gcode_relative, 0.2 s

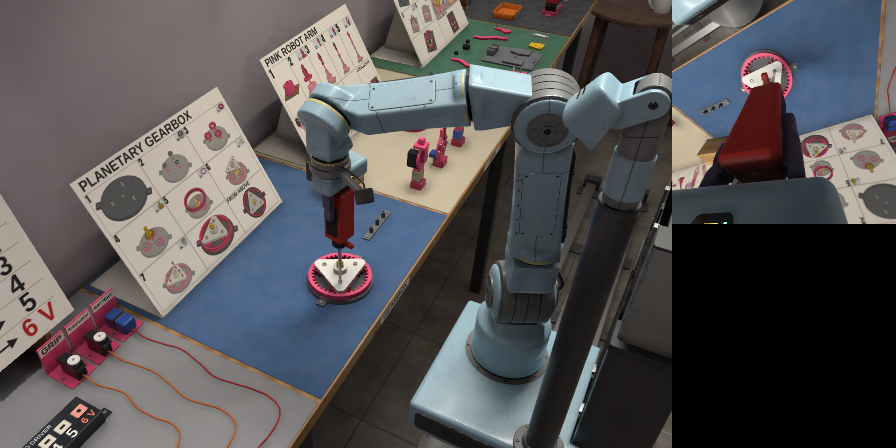R 382 157 213, -1 2 -100, 18 98 1, 41. Base. Camera -79 922 900, 40 -67 -62, -87 -50 -1

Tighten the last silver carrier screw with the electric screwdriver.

G91 G1 X-0.1 Y0.2 Z-3.4 A0.0 B0.0 C0.0 S31.8
